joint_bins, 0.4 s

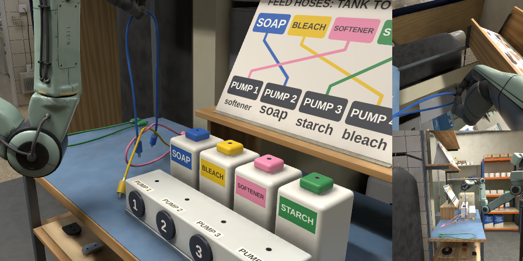R joints -28 47 128 52 -98 -37, 479 422 398, 45 62 -65, -30 78 54, 0, tips 22 47 130, 25 64 131, 8 54 75, -14 51 67. Torso joints 546. Base. Camera 904 -453 443, -31 89 -32, 94 33 0

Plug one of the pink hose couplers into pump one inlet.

128 128 128 128 128 128 0 128 128 128 128 128 128 128 128 128 128 128 128 128 128 128 128
